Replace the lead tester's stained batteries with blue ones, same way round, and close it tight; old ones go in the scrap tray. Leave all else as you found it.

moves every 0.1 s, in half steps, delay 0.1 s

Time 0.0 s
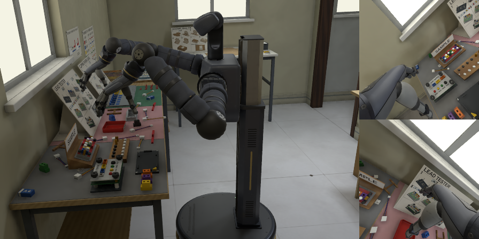C521 R397608642500600500400500505096t515488623i521606624m504606625r487607622l472604602e456579712 L443600532500600500600500495096t515512623i521394624m504394625r487393622l472396602e521605505

hold
R507502515500502500500 L496504514500498500500
R520508538500504500500 L488512536500496500500
R532512564500508500500 L483520561500494500500
R543516584500510500500 L478524580500490500500
R551518598499512498500 L471528594500488500500
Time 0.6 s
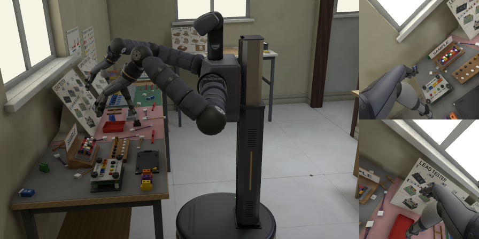C521 R402610652500600500400500510096t515488623i521606624m504606625r487607622l472604602e458580720 L440604542500600500600500499096t515512623i521394624m504394625r487393622l472396602e521601505

R555520605499512498500 L467532602500488500500
R556520609502512499500 L467536605501486502500e466386531
R557522611502512499500 L467536608501486502500
R557522608500514497500 L467536608501488502500
R557522608500514497500 L465534606501488502500
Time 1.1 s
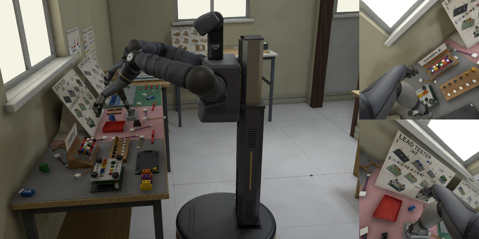C521 R415615677499600500402499520096t515488623i521606624m504606625r487607622l472604602e469584747 L432612566501600499599499510096t515512623i521394624m504394625r487393622l472396602e513571512

R552520602502512499500 L467534599501488502500
R546520591502510499500 L471532588501488502500e424446575
R536526566500508497500 L481536562e439474555
R522536536 L488540533501496502500
R509532514500502500500 L496530511
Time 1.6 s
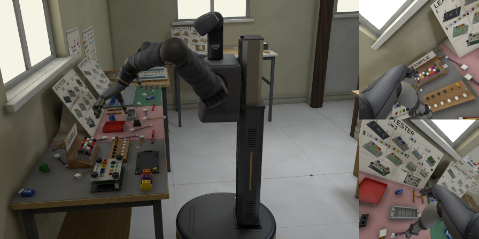C521 R429623704500600499405500531096t515488623i521606624m504606625r487607622l472604602e488590767 L424623592501600499598500520096t515512623i521394624m504394625r487393622l472396602e494552531

L498514501
L500502500
hold
hold
R500500500 B500500498
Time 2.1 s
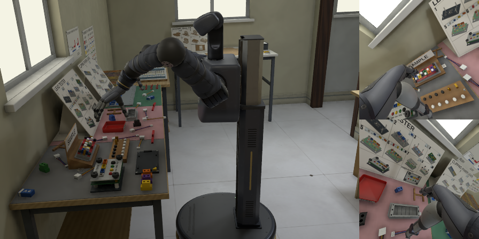C521 R430626705500600499405500531096t515488623i521606624m504606625r487607622l472604602e490592768 L424626593500600500598500521096t515512623i521394624m504394625r487393622l472396602e491551533

B500500493
B500500485
B500500477
L500498503 B500500470
R501500502 B500500463
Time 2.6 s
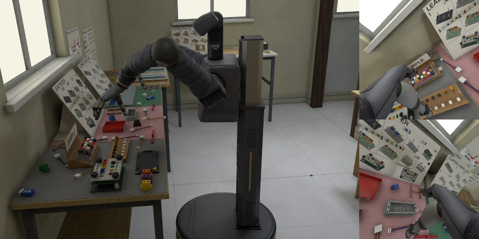C521 R433626711500600499407500536096t515488623i521606624m504606625r487607622l472604602e496592771 L421626599500600500599500515096t515512623i521394624m504394625r487393622l472396602e487552536

R501500502 B500500457
B500500451
R501500502 B500500445
L500500503 B500500439
B500500435
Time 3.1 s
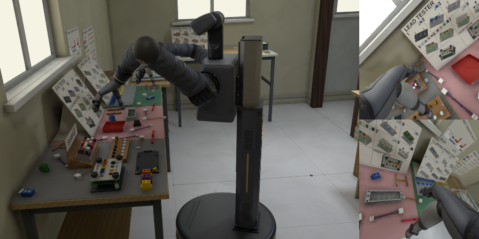C521 R448626731500600499415500553096t515488623i521606624m504606625r487607622l472604602e519592778 L416626623500600500600500497096t515512623i521394624m504394625r487393622l472396602e469551548

B500500431
B500500427
B500500423
R501500502 B500500420
B500500419
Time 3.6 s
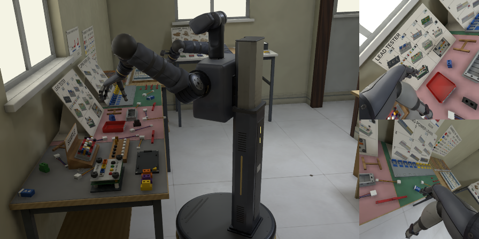C521 R473626753500600499430500572096t515488623i521606624m504606625r487607622l472604602e556592781 L415626657500600500596500473096t515512623i521394624m504394625r487393622l472396602e447551573

B500500418
R502498499 B500500417
B500500416
B500500417
B500500419
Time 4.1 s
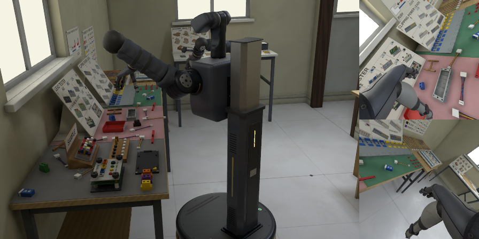C521 R515626773500600500459500591096t515488623i521606624m504606625r487607622l472604602e599592772 L428626702500600500581500442096t515512623i521394624m504394625r487393622l472396602e431551609

B500500421
B500500424
B500500427
B500500431
B500500436
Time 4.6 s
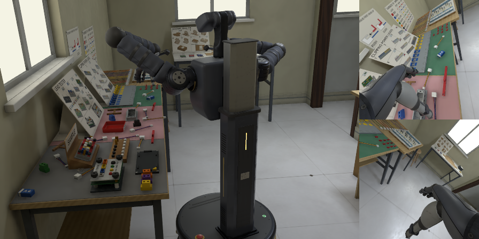C521 R555626777499600500487500599096t515488623i521606624m504606625r487607622l472604602e635592752 L451626734500600500561500421096t515512623i521394624m504394625r487393622l472396602e426551645

B500500441
R497500500 B500500446
L499500498 B500500452
B500500459
B500500466
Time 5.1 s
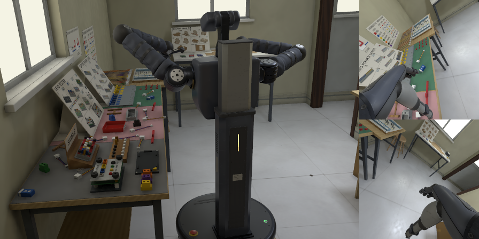C521 R582626773499600500508500600096t515488623i521606624m504606625r487607622l472604602e657592730 L472626753500600500543500410096t515512623i521394624m504394625r487393622l472396602e429551672

L499500498 B500500472
B500500479
R497500500 B500500487
L497500500 B500500494
B495500499
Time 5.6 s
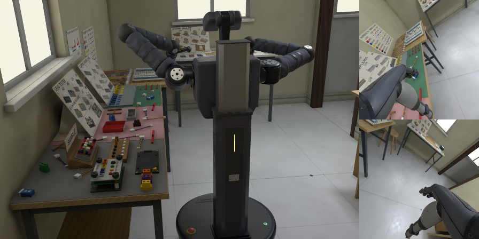C521 R593626770499600500516500599096t515488623i521606624m504606625r487607622l472604602e665592720 L481626758500600500536500407096t515512623i521394624m504394625r487393622l472396602e433551683

B485500500
B474500501
B463500500
B453500500
B445500500
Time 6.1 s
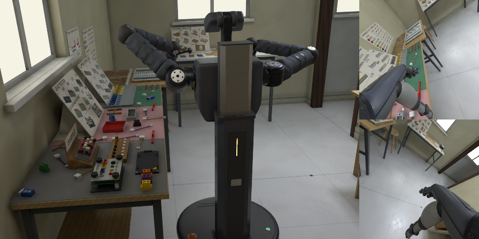C521 R594626757499600500516500599096t515488623i521606624m504606625r487607622l472604602e666592709 L482626746500600500535500406096t515512623i521394624m504394625r487393622l472396602e434551673

B439500500
B436500500
L500498497 B436500500
B438500500
B442500500
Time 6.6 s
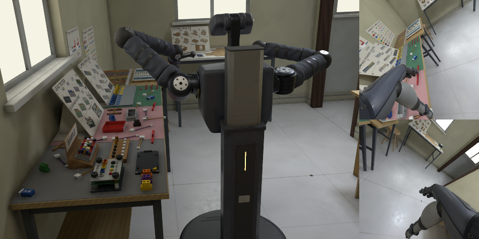C521 R598626723499600500516500599096t515488623i521606624m504606625r487607622l472604602e669592676 L486626712500600500535500406096t515512623i521394624m504394625r487393622l472396602e437551640

B448500500
B456500500
B466500500
B478500500
B490500500
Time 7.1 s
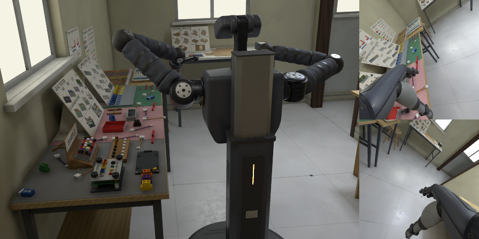C521 R600626698499600500516500599096t515488623i521606624m504606625r487607622l472604602e672592650 L488625687500600500535500406096t515512623i521394624m504394625r487393622l472396602e440551614

B498500503
B501500509
B501500518
B500500526
R497498500 L497498497 B500500533
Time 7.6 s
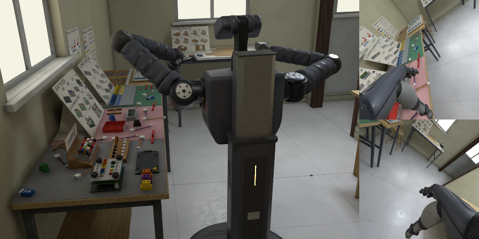C521 R596626699499600500513500599096t515488623i521606624m504606625r487607622l472604602e670592650 L484626684500600500539500408096t515512623i521394624m504394625r487393622l472396602e439551608

B500500540
R498500501 B500500547
L499502498 B500500553
B500500559
R499498498 B500500564
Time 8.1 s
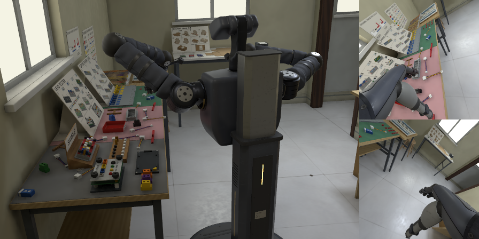C521 R576626704499600500498500600096t515488623i521606624m504606625r487607622l472604602e656592668 L468626672500600500552500415096t515512623i521394624m504394625r487393622l472396602e434552589

R497500500 B500500569
B500500572
L499498498 B500500576
B500500579
B500500581
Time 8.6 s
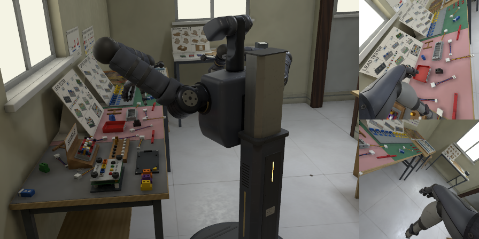C521 R535626703500600500468500595096t515488623i521606624m504606625r487607622l472604602e626592691 L442626641500600500575500434096t515512623i521394624m504394625r487393622l472396602e434552555

B500500582
B500500583
B500500583
B500500581
B500500579
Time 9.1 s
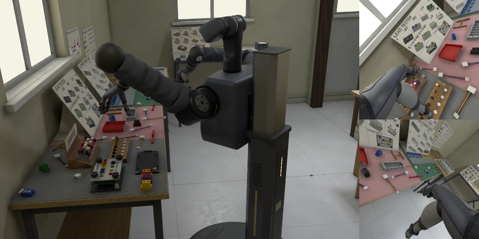C521 R495626690500600499441500580096t515488623i521606624m504606625r487607622l472604602e585592706 L425626602500600500592500460096t515512623i521394624m504394625r487393622l472396602e444552518

L500500500500498500500 B500500577
B500500574
L500500500500500500500 B500500570
B500500566
B500500561
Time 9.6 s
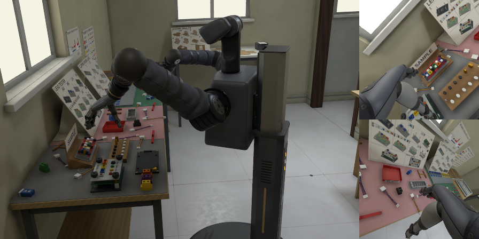C521 R464626668500600499420500561096t515488623i521606624m504606625r487607622l472604602e545592709 L422626564500600500599500488096t515512623i521394624m504394625r487393622l472396602e464552488

L501500502 B500500554
B500500548
R501500502 B500500541
B500500534
B500500527
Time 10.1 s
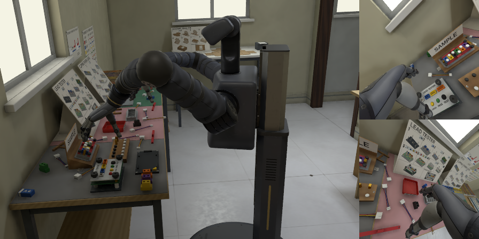C521 R448626650500600499411500546096t515488623i521606624m504606625r487607622l472604602e518592704 L425626540500600500600500506096t515512623i521394624m504394625r487393622l472396602e482552471

R501500502 B500500520
L500498503 B500500512
R503500503
L500500503
hold
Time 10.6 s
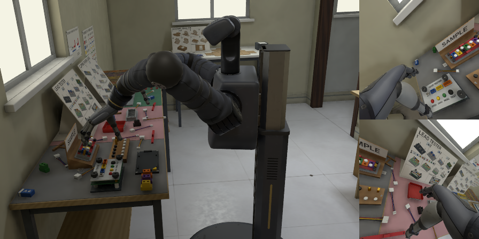C521 R443626643500600500408500540096t515488623i521606624m504606625r487607622l472604602e510592701 L427626532500600500599500512096t515512623i521394624m504394625r487393622l472396602e489551467

hold
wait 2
Lr500502501
Li501500500m501500500r500525500l501510505
Li502500500m502500500r501555484l504540505
Li502500500r502559458l507562483
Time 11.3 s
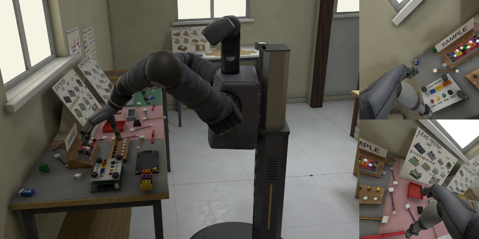C521 R444626644500600499408500540096t515488623i521606624m504606625r487607622l472604602e510592701 L427626532500600500599500512096t515512623i521394624m504394625r487401623l472398603e488551467

Lr502537446l506551456
Lr501512463l503523457
Lr501501485l500502474
Lr500499497l500500494
Lr500500498l501500498
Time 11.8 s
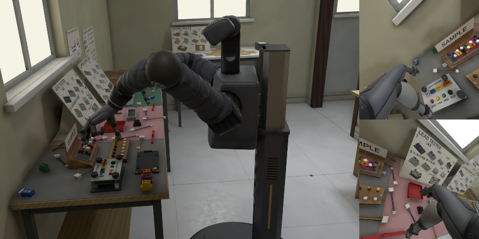C521 R444626644500600499408500540096t515488623i521606624m504606625r487607622l472604602e510592701 L427626532500600500599500512096t515512623i523394624m506394625r490460568l479462563e488551467

L497498500501502502500r500500499l501500498
L494492499501504504500
L489486496499508508500
L483480496499514514500e515496490
L481474495498518517500e523494487
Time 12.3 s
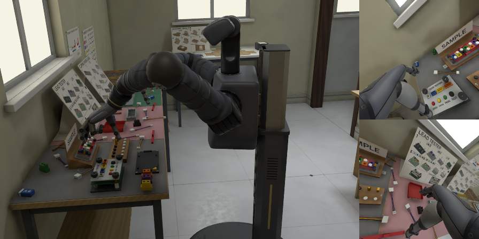C521 R444626644500600499408500540096t515488623i521606624m504606625r487607622l472604602e510592701 L426624532497600500600503509096t515512623i523394624m506394625r490460566l479461560e489552466

L476466493496524521500e527498483
L474458493496528527500e531502477
L475450492494532531500e535504474
L477444491491536536500e538506471
L481440492486540540500e542510469
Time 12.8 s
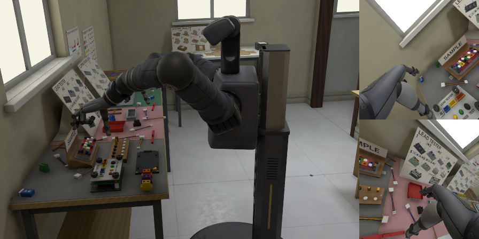C521 R444626644500600499408500540096t515488623i521606624m504606625r487607622l472604602e510592701 L418614530475597500596525484096t515512623i523394624m506394625r490460566l479461560e497551461

L486436493481544544500e543514467
L493432495477546547500e546520465
L503430495472548551500e548526464
L512434495466550553500e549532462
L519440495460550559500e546538462
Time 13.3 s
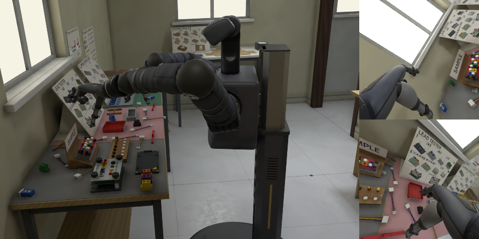C521 R444626644500600499408500540096t515488623i521606624m504606625r487607622l472604602e510592701 L414595529437577501562552441096t515512623i523394624m506394625r490460566l479461560e509556452

L528448493454548564500
L531458490448546566500
L531468487443542570500
L529480484439536573500
L524490485438530576500
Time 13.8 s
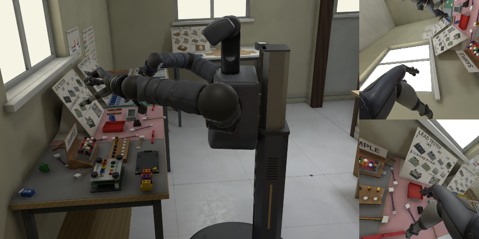C521 R444626644500600499408500540096t515488623i521606624m504606625r487607622l472604602e510592701 L420580527405530513498533405096t515512623i523394624m506394625r490460566l479461560e521569442

L520498489438526579500
L515506496438522582500
L514512507438522582500
L516518520438522582500
L519524533439524583500
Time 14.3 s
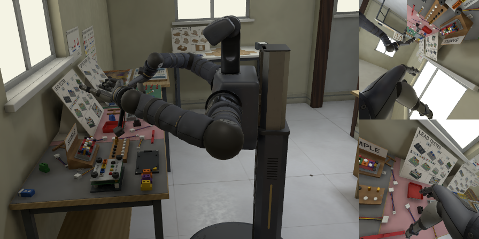C521 R444626644500600499408500540096t515488623i521606624m504606625r487607622l472604602e510592701 L426578527412470537475461411096t515512623i523394624m506394625r490460566l479461560e522589436

L522528546440528585500
L524536555439530586500
Re502500499 L528542560440532588500e449544511
L532546564440536588500e445530514
L534550567440540588500e440522518
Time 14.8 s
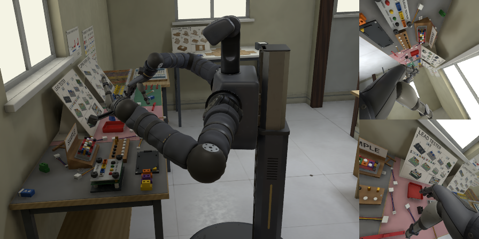C521 R444626644500600499408500540096t515488623i521606624m504606625r487607622l472604602e510592701 L434586541465451580512413452096t515512623i523394624m506394625r490460566l479461560e511603437

L532560564442542587500e440514518
L530564558443542585500e441504523
L523564551443544585500e441496525
L519564542443546582500e443488526
L514564533444546577500e448482525
